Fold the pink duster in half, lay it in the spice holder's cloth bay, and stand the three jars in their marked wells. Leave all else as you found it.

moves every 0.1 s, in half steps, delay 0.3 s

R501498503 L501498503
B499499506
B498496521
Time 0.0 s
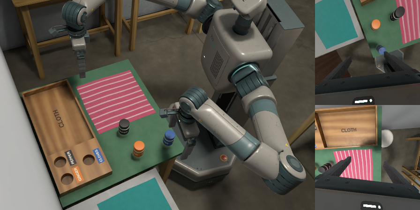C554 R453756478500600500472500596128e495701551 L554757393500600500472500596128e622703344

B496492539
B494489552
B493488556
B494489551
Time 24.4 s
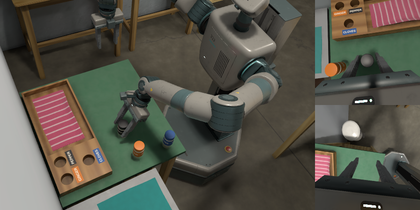C554 R478762517500600499588501548070e494700601 L500790421463591480452500588057e580689383

L503498499500500500490
L503498499500500500490
L503498499500500500490
hold
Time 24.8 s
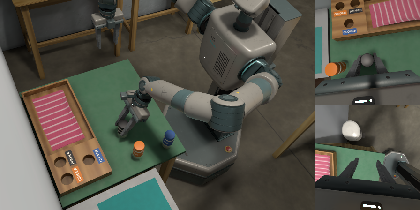C554 R478762517500600499588501548070e494700601 L500790421463591480452500588043e580689383

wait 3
L503478499
L501456498
L490424493
L479410485e521462506
L453420465e508478506
L428442448e490502506
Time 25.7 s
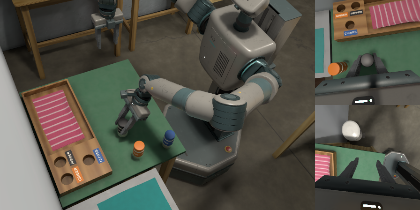C554 R478762517500600499588501548070e494700601 L499782420463591480452500588043e582686383

L409470436e473528504
L401486430e462540508
L398494427e454548511
L398496427e449552517
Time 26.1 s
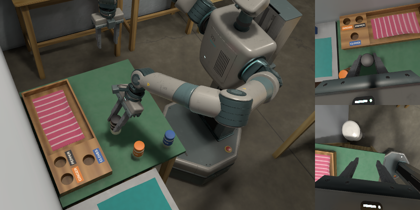C554 R478762517499600499588501548070e494700601 L486773411464591480452500588043e582684384

L397496428e444556523
L397496428e437560531
L397498428e433564540
L399500429e425572552
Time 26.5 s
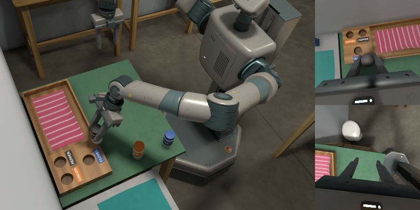C554 R478762517499600499588501548070e494700601 L468772399464591480452500588043e574692386

L407504436e425576561
L417510443e424578571
L433518455
L450528466
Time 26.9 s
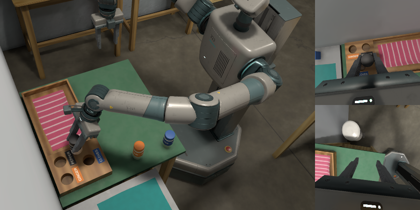C554 R478762517499600499588501548070e494700601 L452772388464591481452500588043e562704394

L470526480
L487516491499500502500
hold
hold
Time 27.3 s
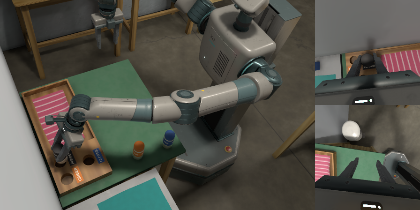C554 R478762517499600499588501548070e494700601 L441777381463591480452499588043e552715405

hold
L506498501
hold
L506498501
L509502500
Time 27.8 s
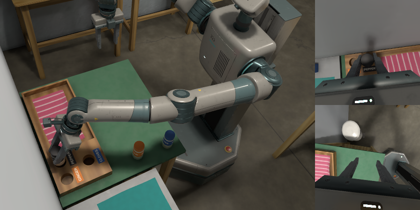C554 R478762517500600499588501548070e494700601 L441778381463591480452499588043e551717406

L511506501
L509512500
L506514501
L504516500
L504518502
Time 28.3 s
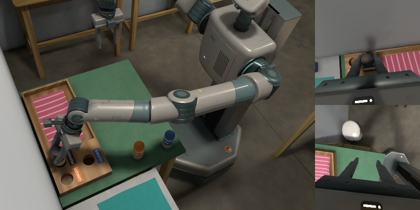C554 R478762517500600499588501548070e494700601 L441779381463591480452500588043e552716404

L506520501
L506522501
L506522501
L504520500
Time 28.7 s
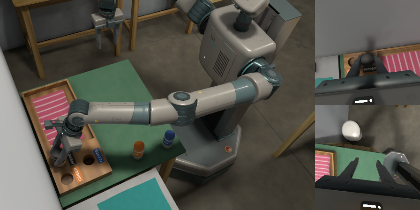C554 R478762517500600499588501548070e494700601 L441783381463591480452499588043e552718404

L504516500
L504510500
hold
L504500500
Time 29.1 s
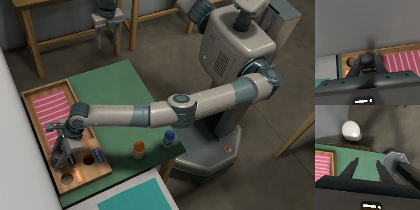C554 R478762517500600499588501548070e494700601 L441786381463591480452500588043e552720403

hold
hold
hold
hold
L504498500500500500513
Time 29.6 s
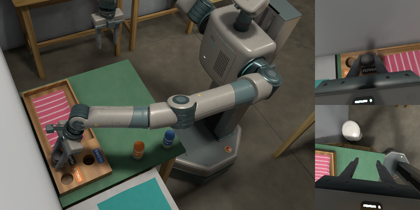C554 R478762517500600499588501548070e494700601 L441788381463591480452500588043e552721403

hold
hold
hold
L508492502
L515474505
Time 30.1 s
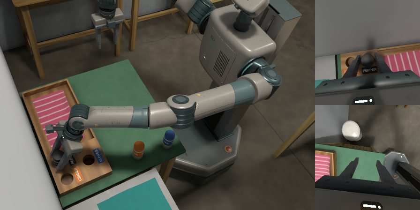C554 R478762517500600499588501548070e494700601 L441788381463591480452500588056e551721403

L529450510e520454479
L549426518
L572418522500500500503
L597434526
L616458527e589420426
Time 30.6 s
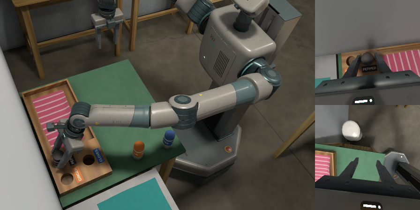C554 R478763517500600499588501548070e494700601 L445781383463591480452500588056e556713399

L628480526
L635492525501502498504
L637500526e594454437
L638502524e589458446
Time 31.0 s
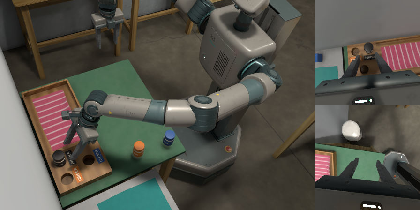C554 R479762517500600499588501548070e494700601 L463772387462590479452500588059e571697386

L638502524e589464453
L638500524501500498505e587470456
L637500526e585476460
L635500525e583480463
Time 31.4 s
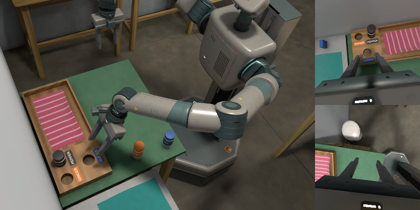C554 R478762517500600499588501548070e494700601 L483772391462590479453500588063e589689376

L629502524e579484468
L616502522e569490474
L590502516e552494481
L562500511501500498503
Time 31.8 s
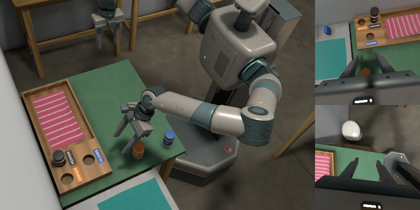C554 R479762517500600499588501548070e494700601 L506772396462590479453500588068e604684369

L533500505
hold
hold
hold
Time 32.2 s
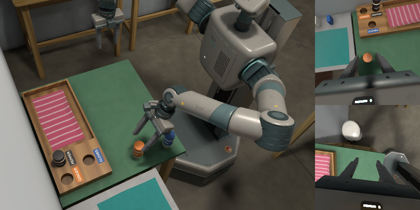C554 R479762517500600499588501548070e494700601 L522773399462590480453500588071e613683366

hold
hold
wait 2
L501498503
hold
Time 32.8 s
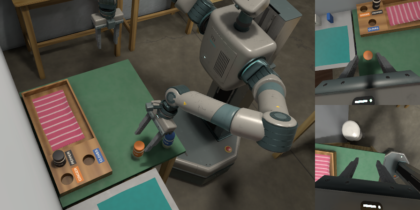C554 R479762517500600499588501548070e494700601 L522773399463591480453500588071e613683366

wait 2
L500500500500500500496
L495514497
L490528493500500500497
L485544490
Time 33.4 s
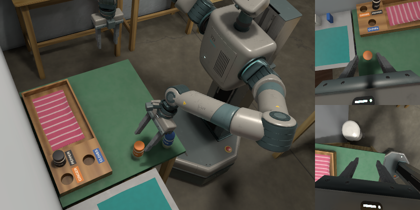C554 R479762517500600499588501548070e494700601 L522773399463591480453500588070e612683366

L483552489500500500497
L486554493e471544490
L489552495500500500497
L493546496
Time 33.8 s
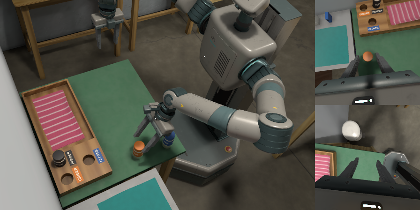C554 R478762517499600499588501548070e494700601 L519779398463591480453500588060e609687365

L495538497
L497524496
hold
hold
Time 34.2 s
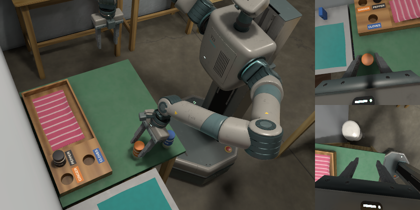C554 R479762517500600499588501548070e494700601 L517787397463591480453500588057e605693364

L502498501500500500460
L504498502500500500460
L502498501500500500460
L502498501500500500490
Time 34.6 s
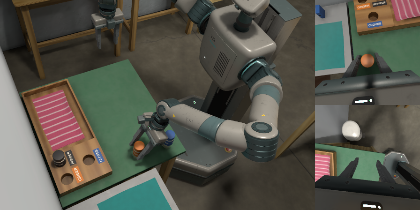C554 R479762517499600499588501548070e494700601 L517790396463591480453500588057e605694364

L502498501500500500490
L502498501500500500490
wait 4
L502478501
L500454500
L487422494e515462510
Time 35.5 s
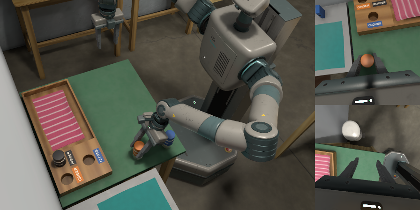C554 R479762517500600499588501548070e494700601 L517790397463591480453501588043e604694364

L473408487e510458516
L442418473e487470521
L415444460e462492521
L394472449e439512523
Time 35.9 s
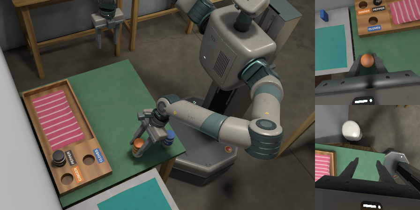C554 R479762517499600499588501548070e494700601 L515779396463591480453500588043e607689365

L385490444e430526523
L383496444e424534527
L385496444e420538529
L385496444e418542535
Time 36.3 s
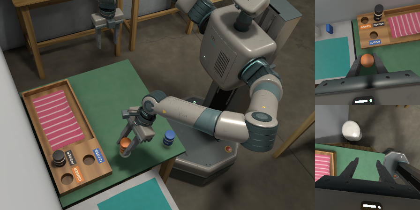C554 R478762517499600500588501548070e494700601 L498772388464591480453500588043e598689369

L383498444e412548541
L383500444e406556549
L385500444e401562560
L394506447e404568566
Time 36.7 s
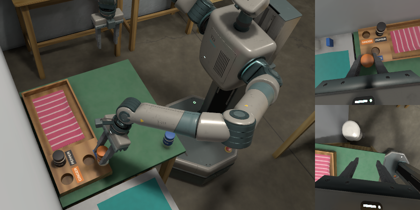C554 R479762517499600499588501548070e494700601 L477772378464591481453500588043e584696375

L405510453e402572574
L423522461e417574572
L444530470e431568566
L470528480
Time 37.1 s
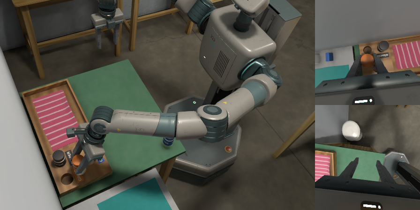C554 R478762517499600500588501548070e494700601 L458773368464591481453500588043e568706386

L487514489
hold
L504498500
hold
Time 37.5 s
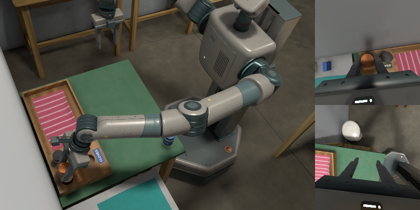C554 R478762517500600499588501548070e494700601 L450778364463591480453500588043e559715393

hold
L506502501
L506506501
L507510499
L507512499
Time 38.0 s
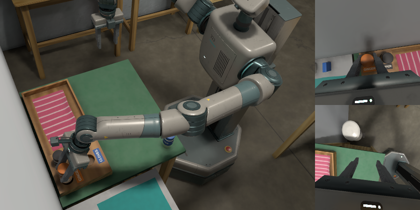C554 R478762517500600499588501548070e494700601 L450778364463591480453501588043e559715393

L506514501
L504516502
L504518502
L504522502
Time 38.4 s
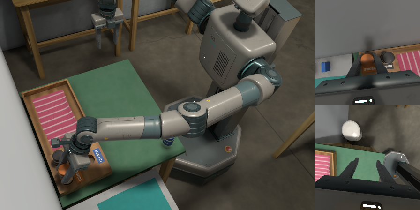C554 R478762517500600499588501548070e494700601 L450781364463591480453501588043e560716392

L504522500
L504522500
L504518500
L504514500
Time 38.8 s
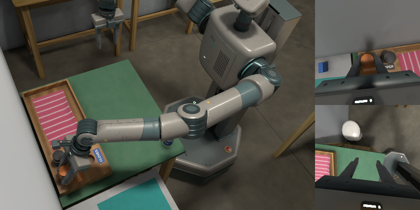C554 R478762517500600499588501548070e494700601 L450785364463591480453501588043e559718392

hold
hold
hold
hold
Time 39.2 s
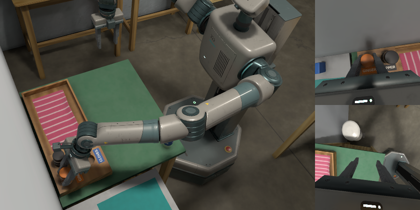C554 R478762517500600499588501548070e494700601 L450788364463591480453501588043e559720391

hold
L506498501
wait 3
L504500500500500500513
hold
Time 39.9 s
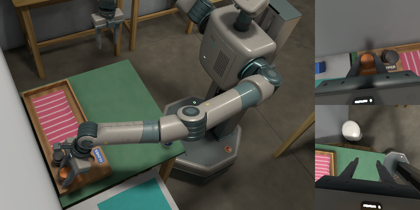C554 R478762517500600499588501548070e494700601 L450788364463591480453500588043e560719391

hold
L504498500
L506496501
L513482504
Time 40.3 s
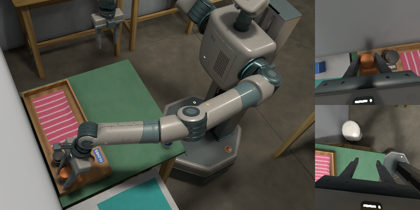C554 R478762517500600499588501548070e494700601 L450788364463591480453501588056e560720391

L522462509
L547446522503500499500e538446468
L574442535504500497503e559428454
L600454546504500496500e576426442
L614472553504500493503e580436444
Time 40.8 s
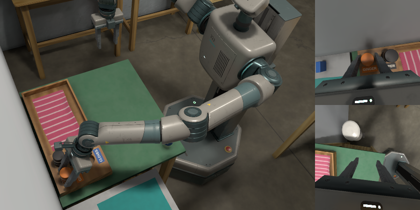C554 R478762517500600499588501548070e494700601 L452785365463591480453501588056e564714388

L622488556504500491500e580448448
L623494557504500491500e576454455
L625494558507500490500e573458461
L625494558507500490503e571464466
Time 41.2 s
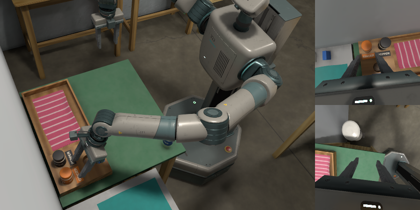C554 R479762517500600499588501548070e494700601 L469777373465592481453500588060e578701377

L625494558507500490500e566468471
L625496558505500489500e564472474
L625494558505500489500e564474476
L625494558505500489503e559476480
